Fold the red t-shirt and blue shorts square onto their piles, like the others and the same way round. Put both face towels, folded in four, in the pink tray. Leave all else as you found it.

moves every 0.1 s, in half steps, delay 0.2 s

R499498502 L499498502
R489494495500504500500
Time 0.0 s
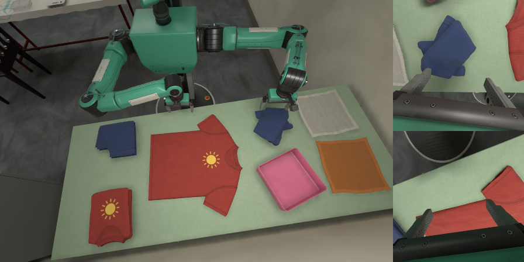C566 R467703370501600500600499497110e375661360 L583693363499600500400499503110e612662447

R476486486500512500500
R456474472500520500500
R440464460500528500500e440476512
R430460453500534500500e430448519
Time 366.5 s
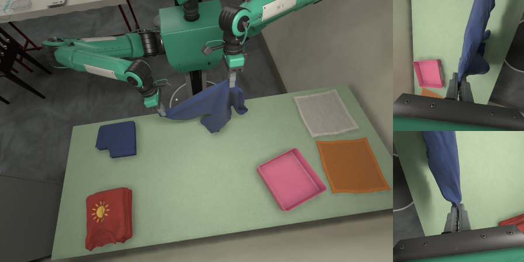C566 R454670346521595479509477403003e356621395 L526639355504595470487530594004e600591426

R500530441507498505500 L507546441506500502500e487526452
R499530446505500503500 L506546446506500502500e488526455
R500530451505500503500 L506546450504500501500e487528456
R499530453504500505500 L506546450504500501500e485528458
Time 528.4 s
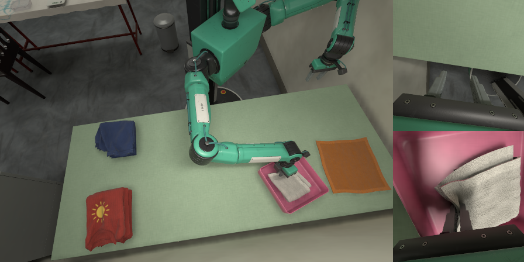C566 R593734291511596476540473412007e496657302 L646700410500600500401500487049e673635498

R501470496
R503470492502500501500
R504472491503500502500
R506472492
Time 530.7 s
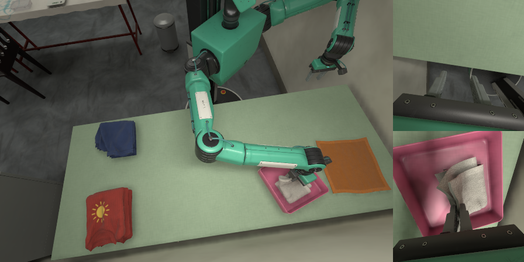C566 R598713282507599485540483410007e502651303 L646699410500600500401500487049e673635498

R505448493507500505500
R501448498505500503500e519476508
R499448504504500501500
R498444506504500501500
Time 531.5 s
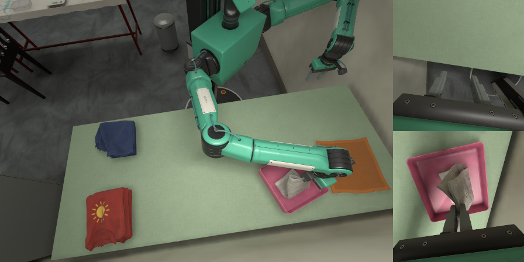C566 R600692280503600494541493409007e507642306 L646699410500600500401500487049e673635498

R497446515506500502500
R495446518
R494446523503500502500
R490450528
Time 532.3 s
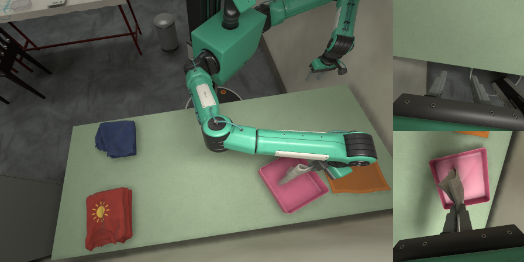C566 R598671287500600499541499409007e508634308 L646700410500600500401500487049e673635498

R481484545e482486502
R483488542
R487492532
R493496517
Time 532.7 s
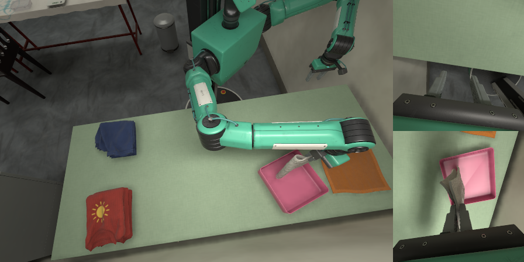C566 R595666295500600500541500409007e504630309 L646699410500600500401500487049e673635498

R495500507
hold
hold
hold
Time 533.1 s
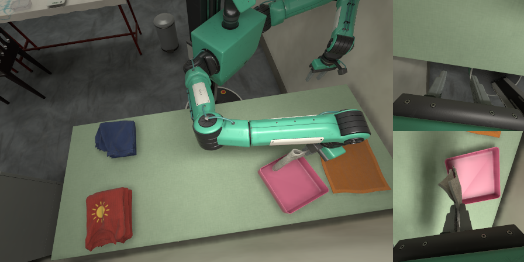C566 R593666299500600500541500409007e502630309 L646699410500600500401500487049e673635498

hold
hold
hold
hold
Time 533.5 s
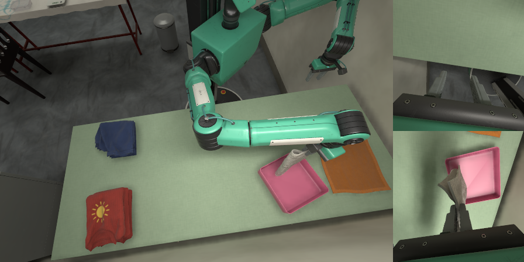C566 R593666299500600500541500409007e502630308 L646700410500600500401500487049e673635498

hold
hold
hold
hold
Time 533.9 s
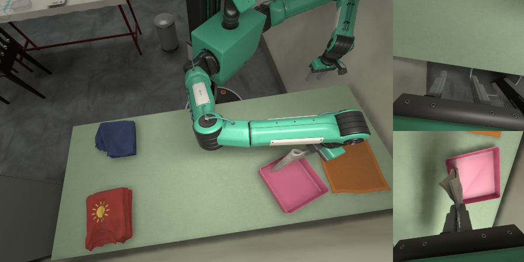C566 R593666299500600500541500409007e502630308 L646700410500600500401500487049e673635498

hold
hold
hold
hold
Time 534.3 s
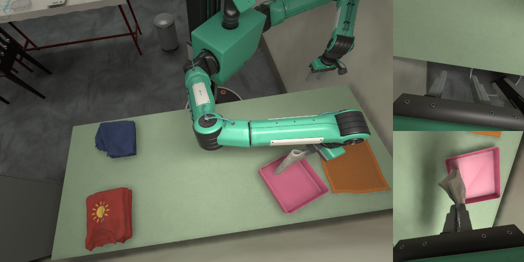C566 R593666299500600500541500409007e502630308 L646700410500600500401500487049e673635498

hold
hold
hold
hold
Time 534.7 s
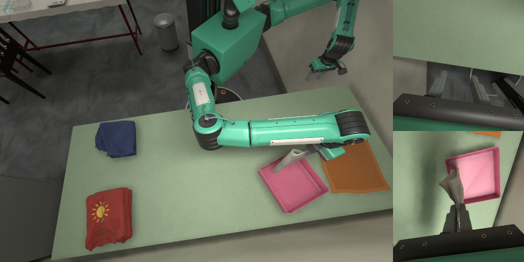C566 R593666299500600500541500409007e502630308 L646700410500600500401500487049e673635498

hold
hold
hold
hold
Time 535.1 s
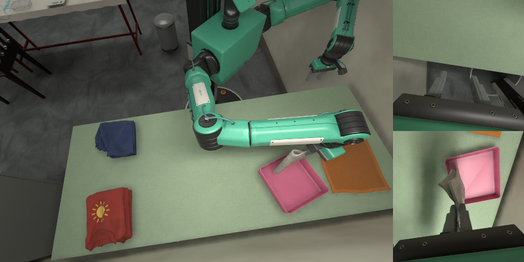C566 R593666299500600500541500409007e502630308 L646700410500600500401500487049e673635498

hold
hold
hold
hold
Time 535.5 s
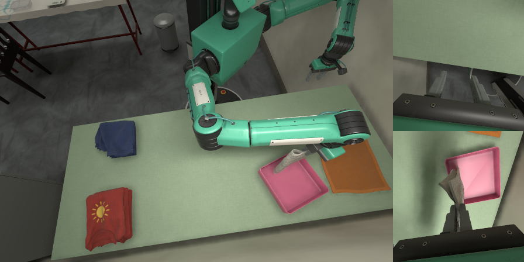C566 R593666299500600500541500409007e502630308 L646700410500600500401500487049e673635498

hold
hold
hold
hold
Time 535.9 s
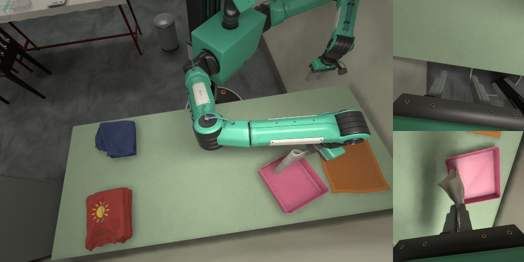C566 R593666299500600500541500409007e502630308 L646700410500600500401500487049e673635498

hold
hold
hold
hold
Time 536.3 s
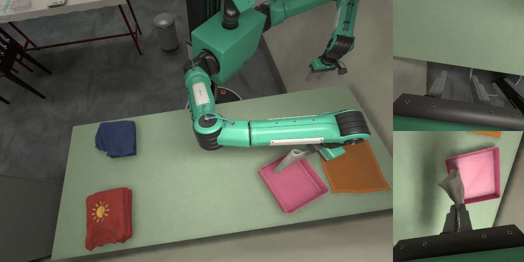C566 R593666299500600500541500409007e502630308 L646700410500600500401500487049e673635498

hold
hold
hold
hold
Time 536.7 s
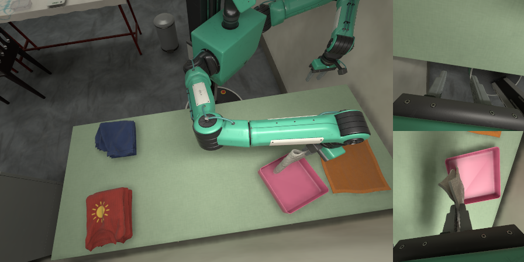C566 R593666299500600500541500409007e502630308 L646700410500600500401500487049e673635498

hold
hold
hold
hold
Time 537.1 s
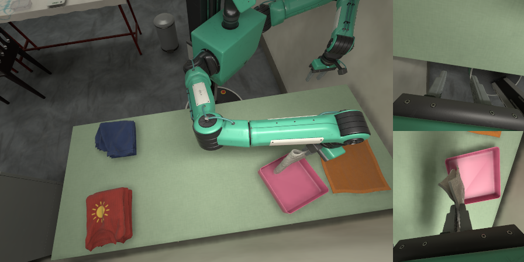C566 R593666299500600500541500409007e502630308 L646700410500600500401500487049e673635498

hold
R499508502503500500500
R500518500504500501500
R502530494508500503500
R503538492508500503500
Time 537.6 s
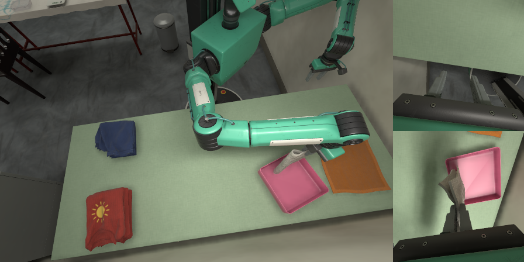C566 R593667300500600501541501409007e502630308 L646699410500600500401500487049e673635498

R505540489508500503500
R505538486
R507534483503500500500
R509532477502500501500
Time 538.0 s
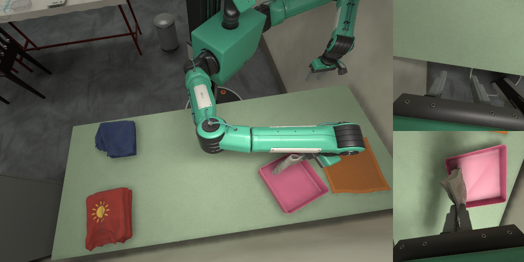C566 R595675297497600506541507409007e504635307 L646700410500600500401500487049e673635498

R512530472
R513530470
R515528469
R515528469501500498500
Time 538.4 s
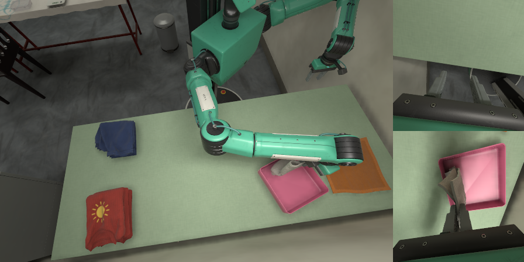C566 R597682292497600508541508409007e507638307 L646700410500600500401500487049e673635498

R515528469
R515528469500500500500
R513530470497500500500
R512530469494500498500
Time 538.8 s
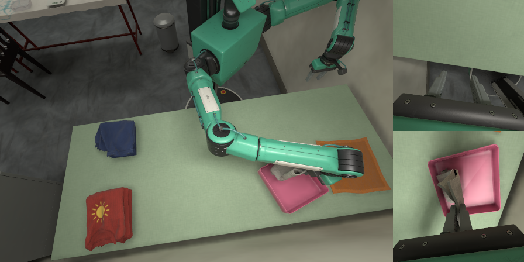C566 R600689285497600508541509409007e512642307 L646699410500600500401500487049e673635498

R512530469
R513530470495500497500
R513530470493500495500
R513528468492500497500
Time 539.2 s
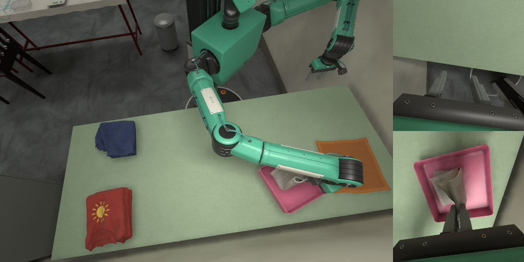C566 R604695278498600506541506409007e516645307 L646699410500600500401500487049e673635498

R514524466494500498500
R516522467494500498500
R515520464491500496500
R518516464489500495500
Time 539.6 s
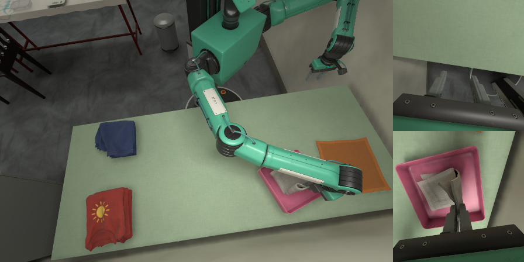C566 R607701271499600502541502409007e520648308 L646699410500600500401500487049e673635498

R519512459487500494500
R518512461487500494500
R513510468489500495500
R510506475492500497500
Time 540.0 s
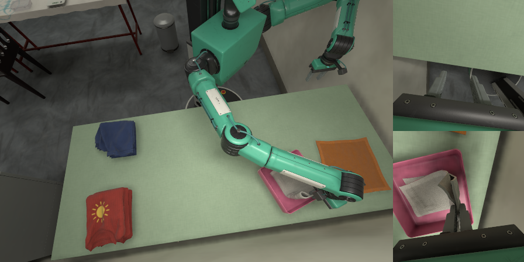C566 R611705263503600494541493409007e525651309 L646700410500600500401500487049e673635498

R504500488
hold
R497496500498500499500
hold
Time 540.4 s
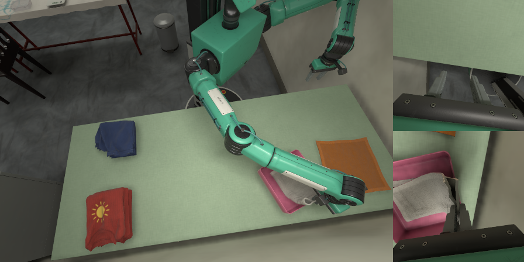C566 R613707258504599490540489409007e529652310 L646700410500600500401500487049e673635498

hold
hold
R496498509
R492500519500498500500
R485500529e477494491
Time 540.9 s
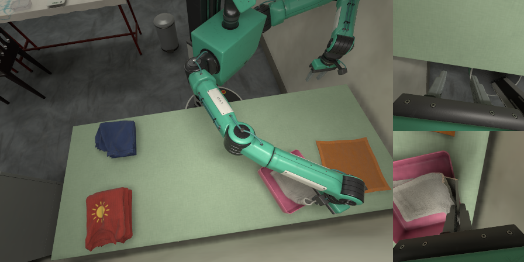C566 R613707258505599489540488409007e528652310 L646700410500600500401500487049e673635498

R483500535500498500500e472490490
R481500538
R484502537501498498500
R484504537498498499500
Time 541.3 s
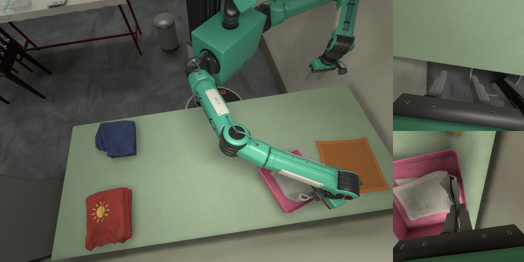C566 R611707263505599489542488410007e523650308 L646699410500600500401500487049e673635498

R482504536495498497500
R482504536492498497500
R482504536492498497500
R483506535492496497500
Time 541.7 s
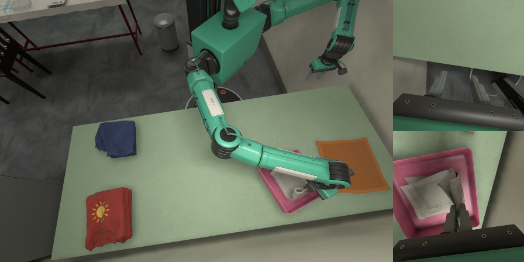C566 R608708271506599488543486411007e515649306 L646700410500600500401500487049e673635498

R481506533493496495500
R483508532493498495500
R483510532493498495500
R484516533493498495500
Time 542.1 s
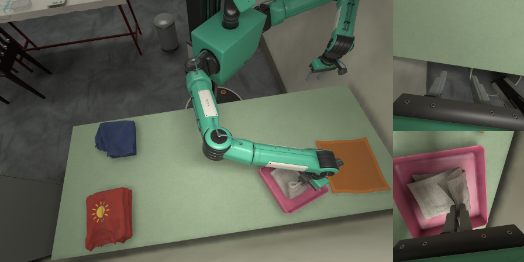C566 R604710278509598482544480413007e507649304 L646700410500600500401500487049e673635498

R484518530492498497500
R485522529492498497500
R485522529493496495500
R486524527495496497500e487504498
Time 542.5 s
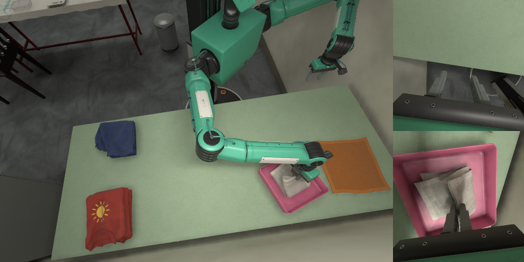C566 R601713284512597477545474414007e501649303 L646699410500600500401500487049e673635498

R487524525495498497500
R487526522495498497500
R487528522497498498500
R488530521496498499500
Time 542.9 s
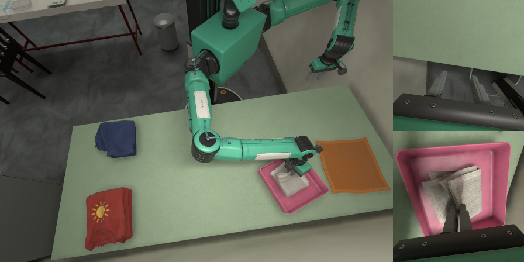C566 R599718289515595473546469417007e498650303 L646699410500600500401500487049e673635498

R489530519
R490526518498498499500
R493518510
R495510507
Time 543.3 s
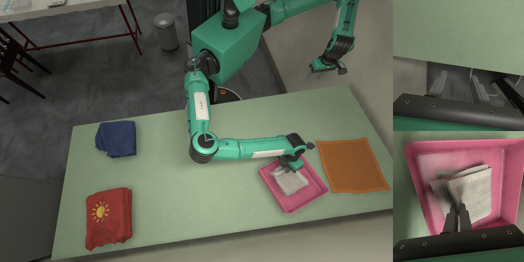C566 R596725294517594470546466418007e496652302 L646700410500600500401500487049e673635498

hold
hold
hold
hold
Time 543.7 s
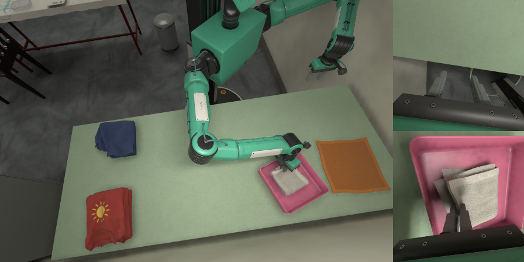C566 R595728295517594470547466418007e495654302 L646700410500600500401500487049e673635498

R502504501500496500500
R503508502502490501500
R503508502
hold
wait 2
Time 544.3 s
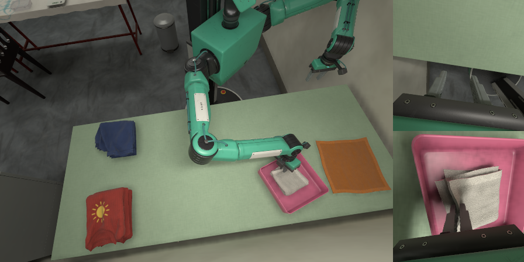C566 R596729295518594472550467420007e496655302 L646700410500600500401500487049e673635498

R499498502500500500524
hold
hold
hold
hold
